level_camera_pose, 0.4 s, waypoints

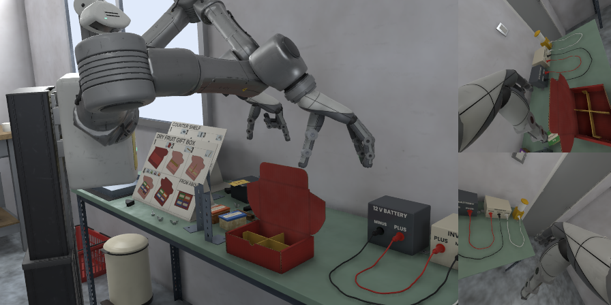R 198 232 937, 0 100 0, 100 0 -9, 104, tips 9 -10 133, 25 112 135, 7 113 135, -11 113 131. L 103 264 1393, 3 98 19, -97 -2 22, 66, tips 9 5 134, 16 -107 136, 6 -47 80, -11 -44 71. Base. Camera 613, -1 22 98, 100 5 0
R550558484500600500600500491104t500500500i500500500m500500500r500500500 L526566598503598519403498522066t500500500i500500500m500500500r500500500 B500500500

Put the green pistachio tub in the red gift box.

L528566609493596527402499479066
